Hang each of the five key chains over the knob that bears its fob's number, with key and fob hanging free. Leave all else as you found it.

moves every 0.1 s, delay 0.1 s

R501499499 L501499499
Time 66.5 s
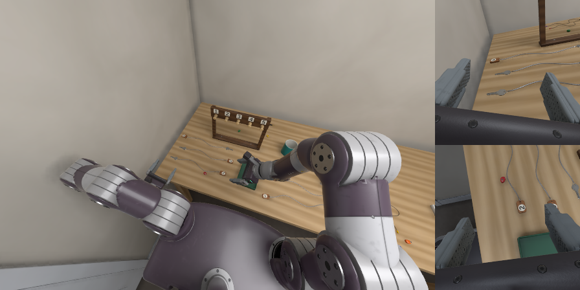C553 R521658330442573537539485591094e555553281 L429678348532507595587537468094e394608298

hold
B501502500
B503504500
R500500500 B504505500
L500500501 B505506500
B505507500
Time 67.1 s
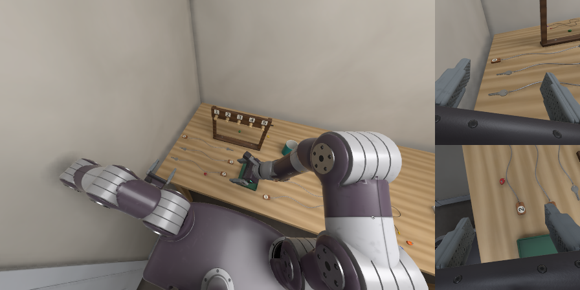C553 R521658330443573537539485591094e555553281 L429678348532507595587537468094e395608297

B506508500
B506508500
B506508500
B505507500
B504506500
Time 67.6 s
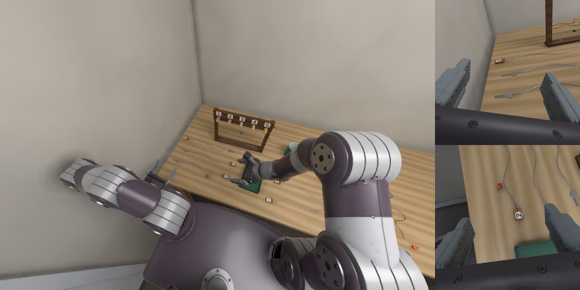C553 R521658330443573537539485591094e555553281 L429678348532507595587537468094e394608298

B503504500
hold
hold
hold
hold
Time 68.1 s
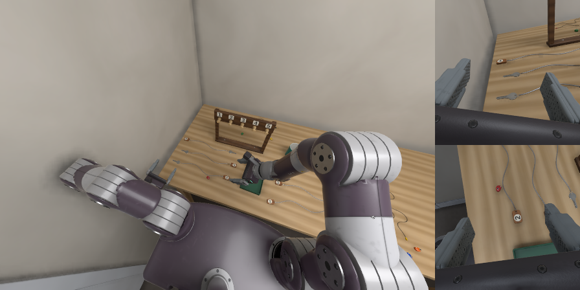C553 R521658330442573537539485591094e555553281 L430678348532507595587537468094e394608298

hold
hold
hold
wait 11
R502500499
R507505496498501498500
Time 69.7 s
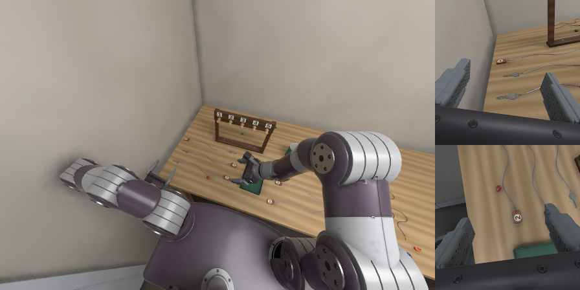C553 R521658330442573537539485591094e555553281 L429678348532507595587537468094e394608298

R518514490494502494500
R533525482489504490500e508503504
R549533475485506485500e512506505
R564538468482508480500e515507505
R577539463482510476500
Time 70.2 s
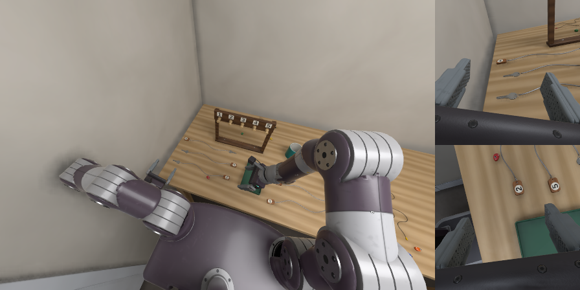C553 R534668323455585528543493590094e559554283 L430678348532507595587537468094e394608298

R587536460484511472500
R593529461488512469500
R594521465493512468500
R589513472499511469500
R581506481505510472500
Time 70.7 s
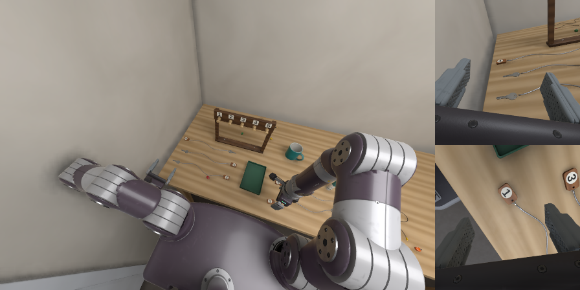C553 R575684306499599511556491582094e571560283 L429678348532507595587537468094e394608298

R568500490511508476500e508517474
R554496498516506481500
R541494508520504486500
R528493509519503490500
R517493509517502494500
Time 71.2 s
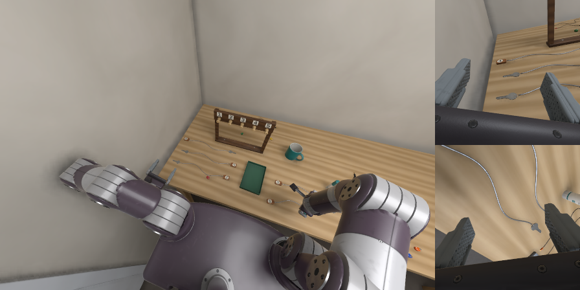C553 R613686301541587528557452566094e573571266 L429678348532507595587537468094e394608298

R509494508514502498500
R505496505510501499500
R502498502
hold
R501499500
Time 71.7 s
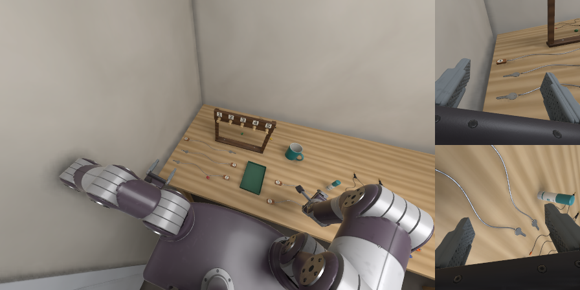C553 R617683304547577544556436553094e575573264 L429678348532507595587537468094e394608298

hold
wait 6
R501501499
hold
hold
R502500501500500501488
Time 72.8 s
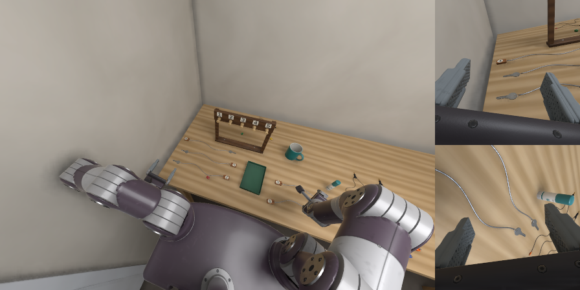C553 R618683304547577544556436553094e575573264 L429678348532507595587537468094e394608298

R507506505496500505500e511499509
R512512511492501510479
R515516514489501513500
R515517515488501514487
R515517515488502514500
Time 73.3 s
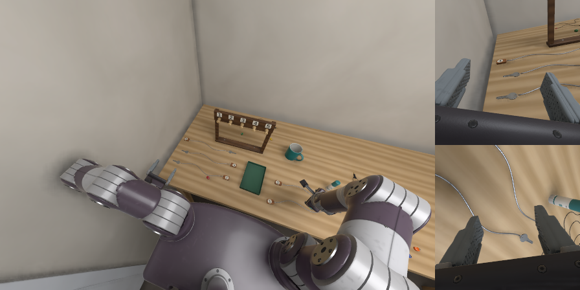C553 R622688309537586535563449558069e581575270 L429679348532507595587537468094e394609298

R515516515489502514486
R515516515489501513500
R515517515488501513488
R515518514488501513500
R514519513489502512495
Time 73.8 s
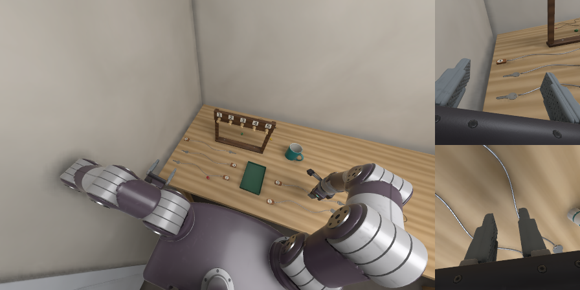C553 R630699318512599511575484565031e593585282 L429679348532507595587537468094e394609298

R510519510492501509500
R506517506495501505500
R503510502498500502500
hold
hold
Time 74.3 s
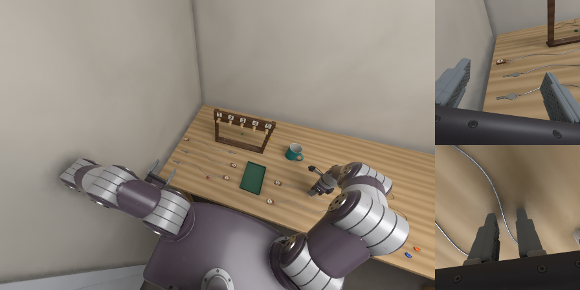C553 R634707322499600500576501564026e601598289 L429679348532507595587537468094e394609298

hold
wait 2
R500499499
R500498499
hold
hold
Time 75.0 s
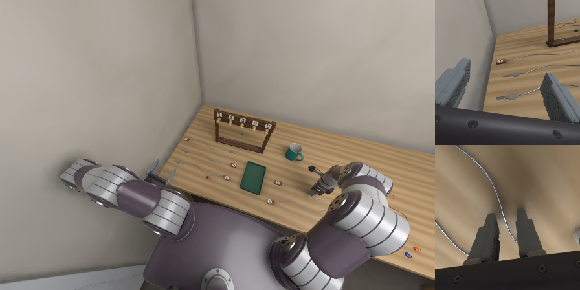C553 R634707322500600500576500565026e601598289 L429679348532507595587537468094e394609298

hold
R499500498
R497501497
R497502497
R498503498
R499504498
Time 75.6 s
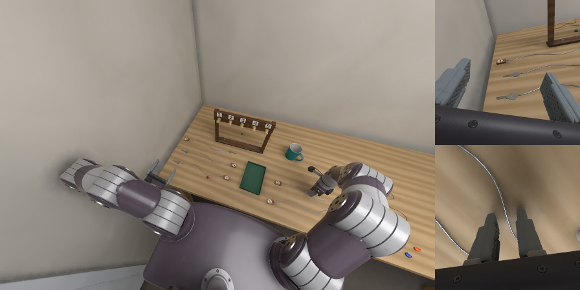C553 R633707321500600500576500565026e601598289 L429679348532507595587537468094e394609298

R500505499
R500505499
R500504499
R500504499
R500505500
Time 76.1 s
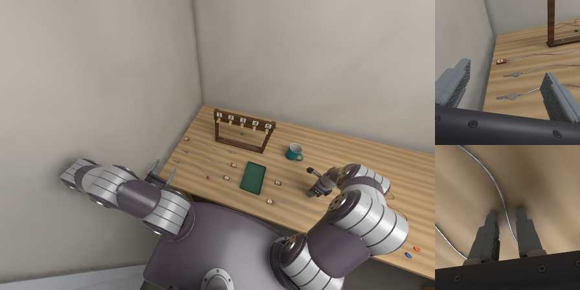C553 R633710321500600500576500565026e601600290 L429679348532507595587537468094e394609298

R500505500
R500499499
hold
R501500500
hold
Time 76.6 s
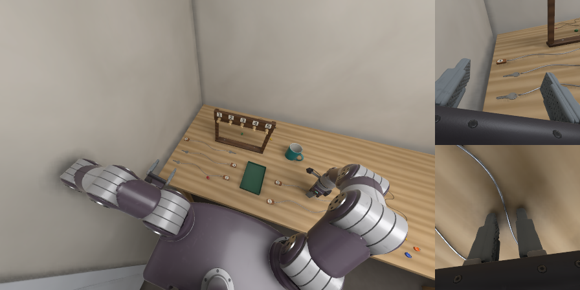C553 R633711321500600500576500565026e601600290 L429679348532507595587537468094e394609298

hold
hold
R500500500500500500475
hold
R500500499
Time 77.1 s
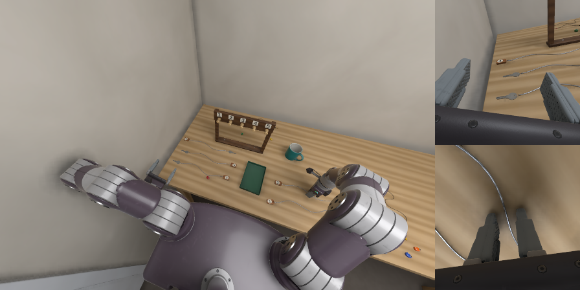C553 R633711321500600500576500565025e601600290 L429679348532507595587537468094e394609298

hold
hold
hold
R500487499502499497500
R500473499505497494500
R500459499508495492500
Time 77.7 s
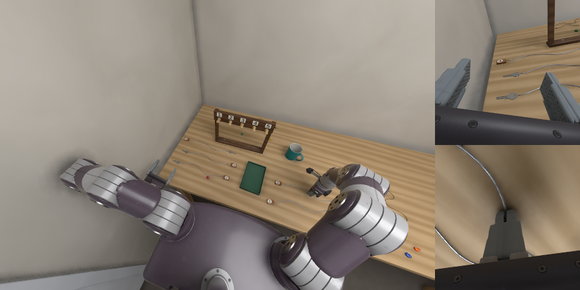C553 R633710321500600500576500565002e600598289 L429679348532507595587537468094e394609298

R500450499510494490500
R500446499510494489500
R501445499510494488500
R501445500509494488500
R501444500509494487500
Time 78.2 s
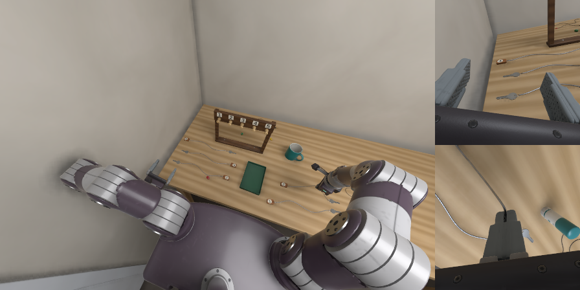C553 R633683321520596520566471570002e590575278 L429679348532507595587537468094e394609298

R499444501509494487500
R496445503510494487500
R489448508510494489500
R482454512509494491500
R480469513507495494500
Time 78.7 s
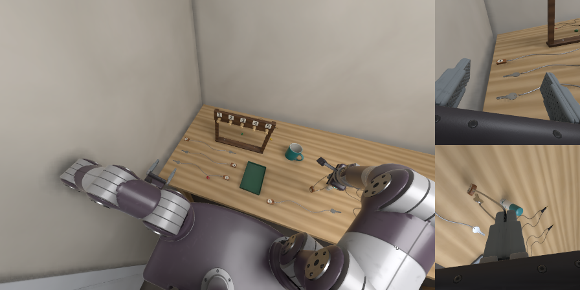C553 R631654323538583540548445568002e573559263 L429679348532507595587537468094e394609298

R483484513505496498500
R483492514504496500500
R482493513504496501500
R479493513504496501500
R469495520505495503500
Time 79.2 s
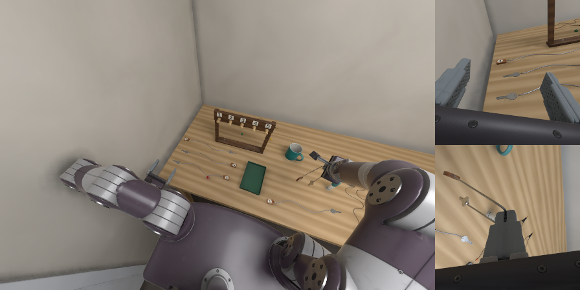C553 R622645328540577549540437566002e568551261 L429679348532507595587537468094e394609298

R458497527505494505500
R452500530505493506500
R450501532505493507500
R449501532505493507500
R449501531504493507500
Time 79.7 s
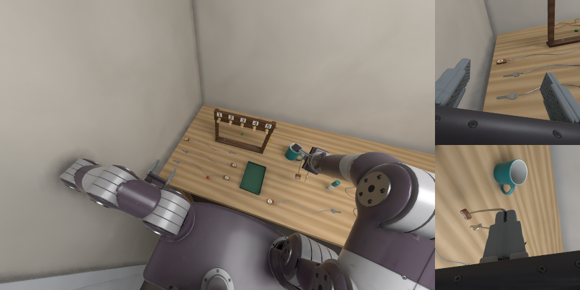C553 R603643340530575559538434565002e564551263 L429679348532507595587537468094e394609298

R449501531503493508500
R449500531503493508500
R449500531503494508500
R449501530503495508500
R449501530503495508500
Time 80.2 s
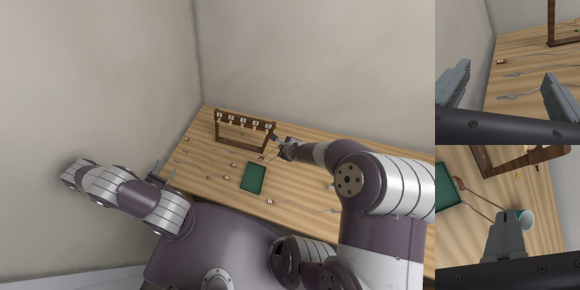C553 R575643357512574566540436565002e560552270 L429679348532507595587537468094e394609298

R449500530503496508500
R450500529502496509500
R451500529501497508500
R454500527501497508500
R458500523501498507500
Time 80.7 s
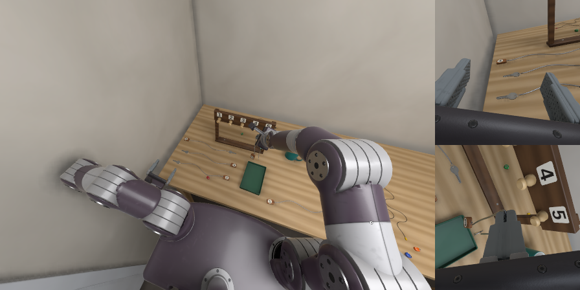C553 R550644373497573568544440566002e554557281 L429679348532507595587537468094e394609298

R465499519501499506500
R471498516501499505500
R478499512501499504500
R484500508501500503500
R490500505500500502500
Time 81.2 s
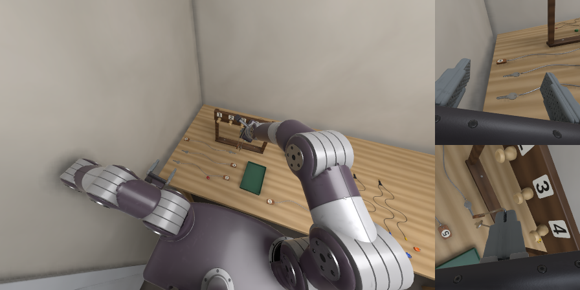C553 R533644383489572569549444567002e548561288 L430679348532507595587537468094e394609298

R494498503
hold
hold
hold
hold
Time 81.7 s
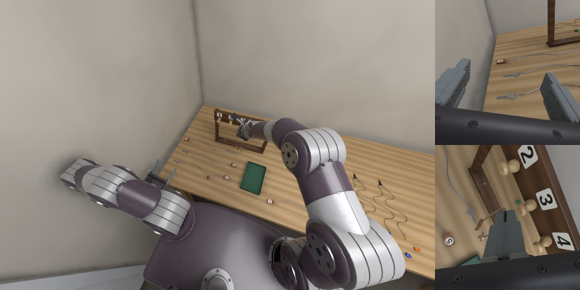C553 R529644384487572568549445567002e547562290 L430679348532507595587537468094e394609298

hold
R502499499
Re498486512
R502500499
Re499490510
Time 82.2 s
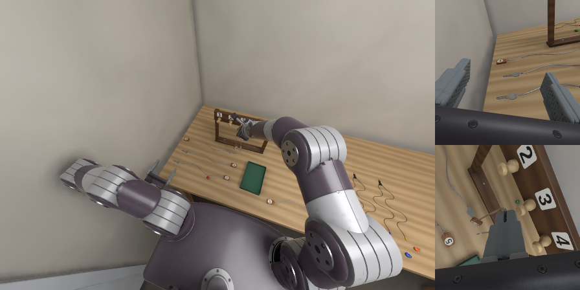C553 R529644385488572569550445567002e547559292 L430679348532507595587537468094e394609298

Re500495505
hold
hold
hold
hold
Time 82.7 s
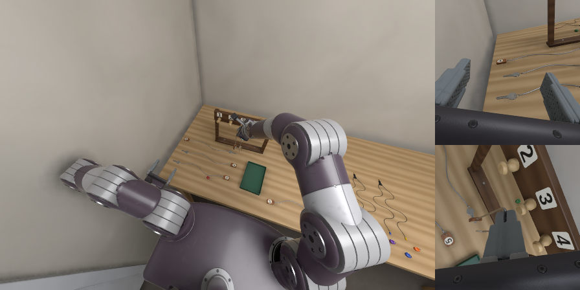C553 R530645384488572569549445567002e546558293 L430679348532507595587537468094e394609298

hold
hold
hold
hold
hold
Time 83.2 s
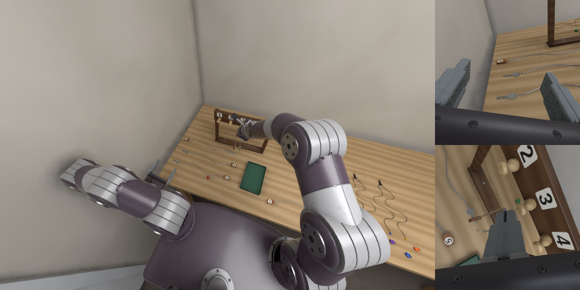C553 R530645384488572568550445567002e546558293 L430679348532507595587537468094e394609298

hold
hold
hold
hold
hold
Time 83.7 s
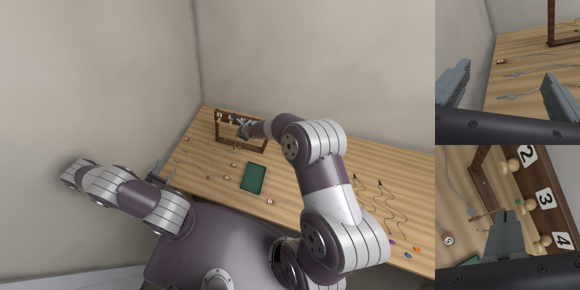C553 R530645384488572568550445567002e546558293 L430679348532507595587537468094e394609298

hold
hold
hold
hold
hold
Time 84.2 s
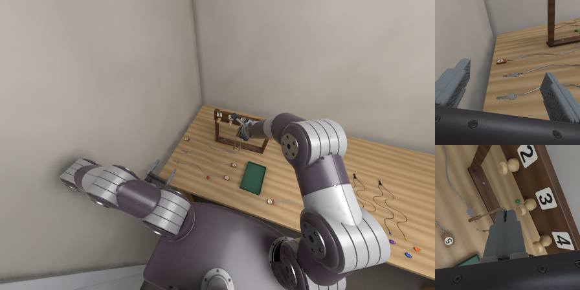C553 R530645384488572568550445567002e546558293 L430679348532507595587537468094e394609298

hold
hold
hold
hold
hold
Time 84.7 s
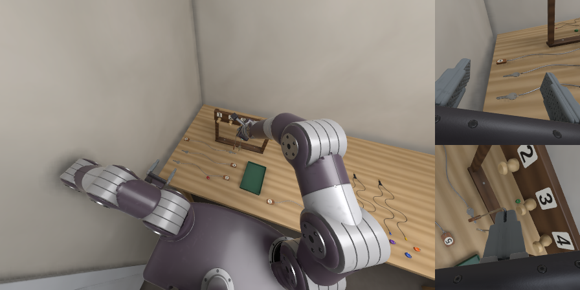C553 R530645384488572568550445567002e546558293 L430679348532507595587537468094e394609298

R504498507
R506496515501500500500
R507497517501500499500
R507498515
R507498514
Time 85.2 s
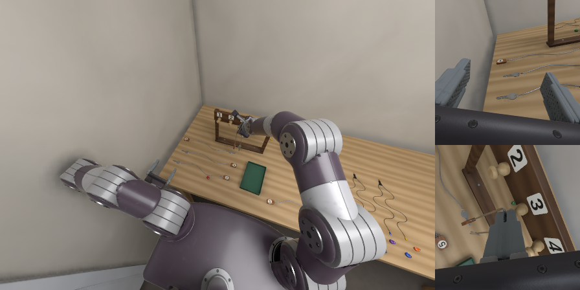C553 R531644390489572569549444567002e547560295 L430679348532507595587537468094e394609298

R507499513501501499500
R506501510
R504502507
R503501503
R502500500
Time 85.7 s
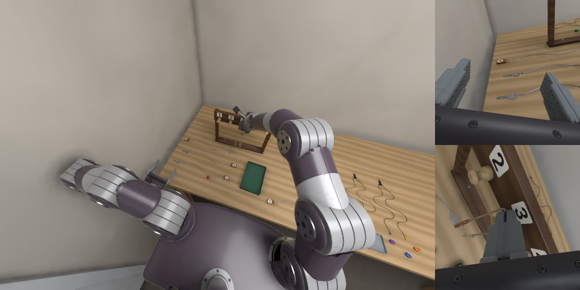C553 R533644396490572569549443566002e547564300 L430679348532507595587537468094e394609298

hold
hold
hold
hold
R500498499
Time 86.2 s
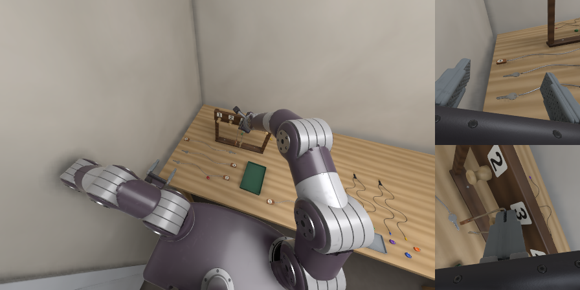C553 R534645397490571569549443566002e547564300 L430679348532507595587537468094e394609298

hold
hold
hold
hold
hold
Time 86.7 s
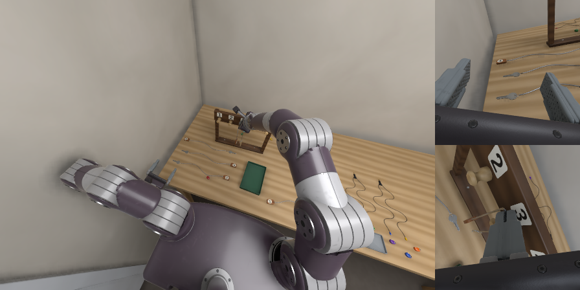C553 R533644397490571569549443566002e547564300 L430679348532507595587537468094e394609298

hold
hold
hold
hold
hold
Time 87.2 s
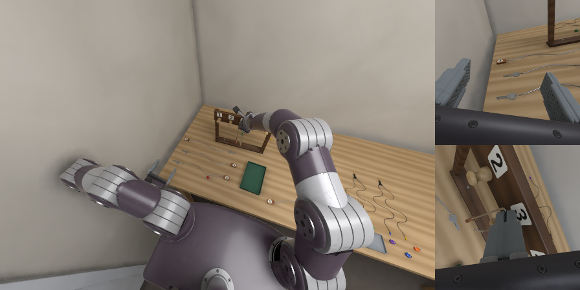C553 R533644397490571569549443566002e547564300 L430679348532507595587537468094e394609298

hold
hold
hold
hold
hold
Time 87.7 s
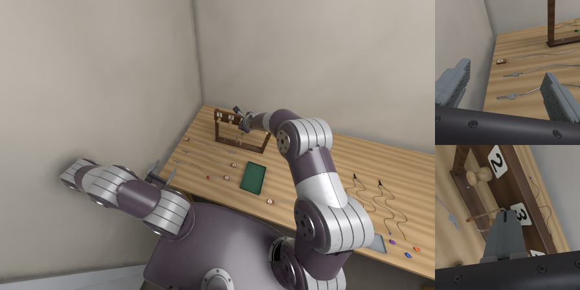C553 R533644397490571569549443566002e547564300 L430679348532507595587537468094e394609298

hold
hold
hold
hold
hold
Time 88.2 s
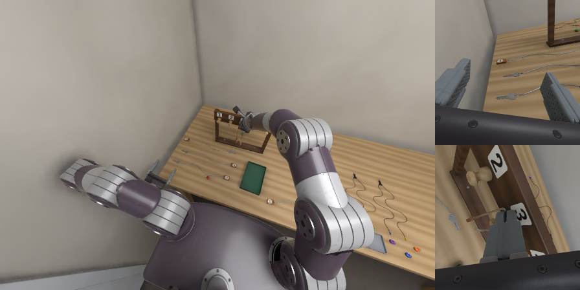C553 R533644397490571569549443566002e547564300 L430679348532507595587537468094e394609298

hold
R501499499500500500511 L510500501499500507496
R501498497 L520500503498500515493
R498495488500500501500 L524501503497501518500
R495491476500499502500 L523501503496502519500
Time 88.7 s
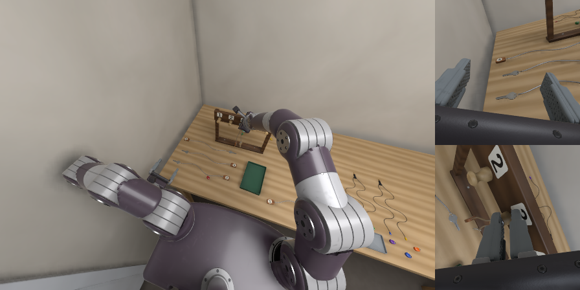C553 R533644396490571569549443566013e548564300 L434679349530512595583545468094e397607301

R497489463 L522501502496503518500
R505489456500499500508 L521500502497504518493
R520496458500499496500 L521500502497504518500
R535503464500499494506 L521501503496505518497
R544508469500500493500 L521501503496505518500
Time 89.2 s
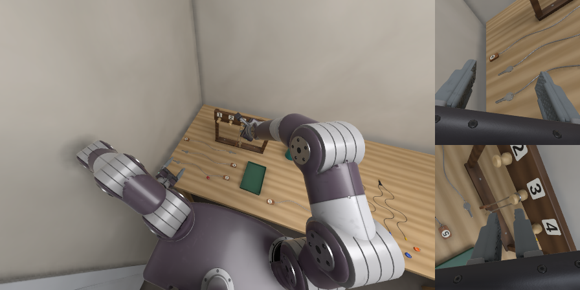C553 R535640379490571570548442566021e549554287 L445680351528528592561568460080e405601312

R546509470500501492506 L520501503496506518497
R546509470500502491500 L519501503496506518500
R545508470500502491505e512500482 L518500502496506517500e519492515
R546508470499503491500e507502490 L518500502496507517500e534485522
R546508470499503491506e512496490 L518500503496507517495
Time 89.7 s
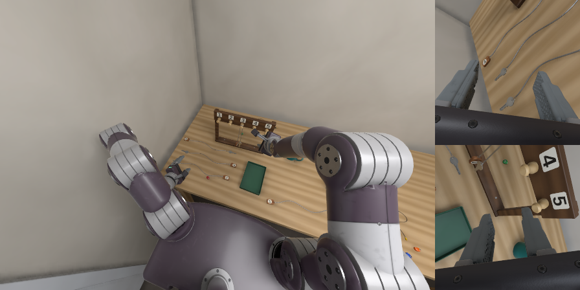C553 R558644363501571571540435565038e556551277 L455681353526544586532580450074e419594325

R547508470499504491500e513497491 L518500503496508517500
R546509469498505492506 L518501502496508517497
R545508469498505491500 L517501502496508517500
R545508470497505491504 L516500502496509516500
R542507472497505492500 L516500502497510516500
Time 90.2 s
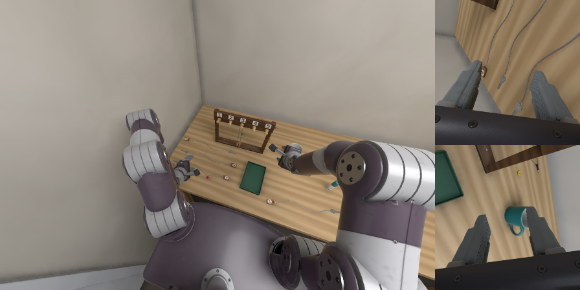C553 R581650348517571569534430564050e562551272 L464682355522558578498581441066e441586335

R538507474497505493500 L516501502497510516495
R529506480498505494500 L515500502496509516500
R520503486499504496500 L515500502496509516500
R511501492 L515500502496510515500
R504500496499501499503 L514500502496511515496
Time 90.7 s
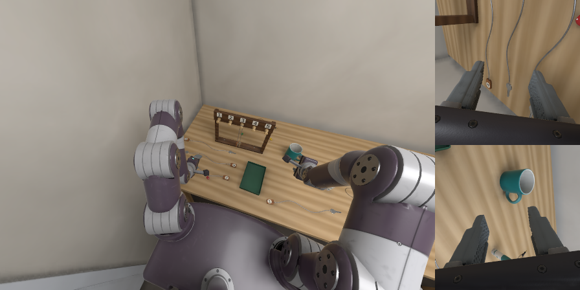C553 R597653338529571565531429564054e567552270 L471683356517568571467572439061e461578336

L514500502496511515500
L513500501496509513500
L508500500498506508500
hold
hold
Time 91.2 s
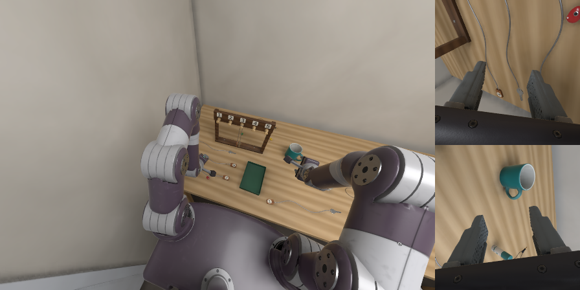C553 R599653337530571564531430564057e567552270 L479683358511576564439556443057e474572334

hold
L500499500
hold
R499500499
hold
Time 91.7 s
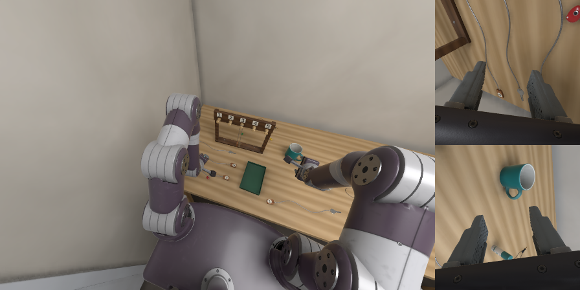C553 R599653337530571564531430564057e567552270 L479683358511576564439555444057e475572334

hold
hold
hold
hold
L501506506493500501494
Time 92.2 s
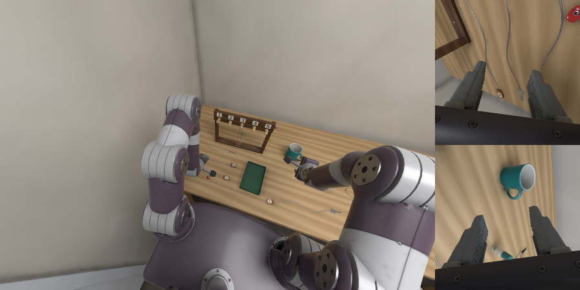C553 R599654337530571564531430564057e567552270 L479683358511576564439556444057e475572334

Re504496507 L502514514486500503489e500495499
L503517518483500504500
L503517519482501504494
L503517519482501503500
L503516519482501503494
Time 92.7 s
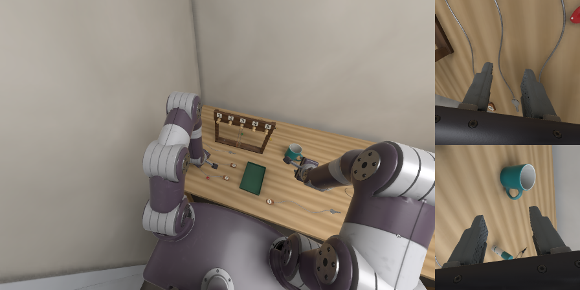C553 R599654337530571564531430564057e568552272 L480690364507588548437541434039e475571335

L503517519482501503500
L504517519482501503494
L503518518483500504500
L503519517484500503500
L502519512488501502500
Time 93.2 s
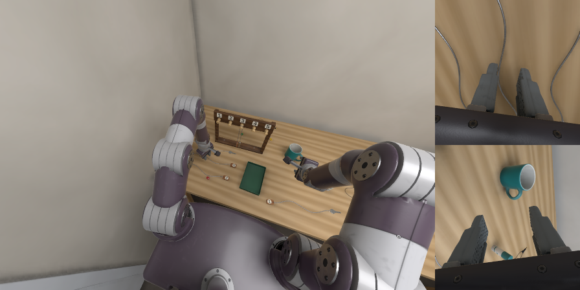C553 R599654337530571564531429564057e568551272 L482701376502599513434511426028e476580342

L501517507492501501500
L500510502
hold
L500499499
hold
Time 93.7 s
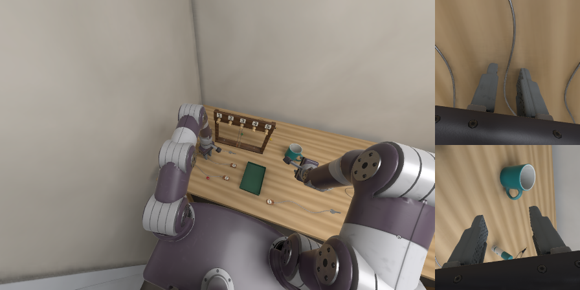C553 R599654336530571564531430564057e568551272 L483709380500600500433500426028e477590347

hold
L500502499
L500504499
L500505499
L500505499
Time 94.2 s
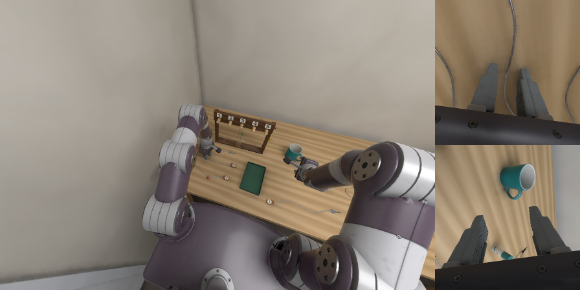C553 R599654337530571564531430564057e568551272 L483710380500600500433500426028e477591347

L500505499
L499504499
L499504499
L500505499
L500499499
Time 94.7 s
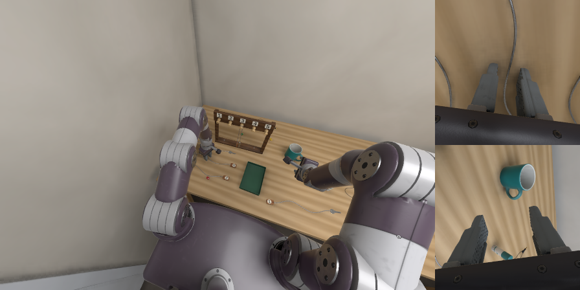C553 R599654337530571564531429564057e568551272 L482712381500600501433501426027e477594348

hold
hold
hold
hold
hold
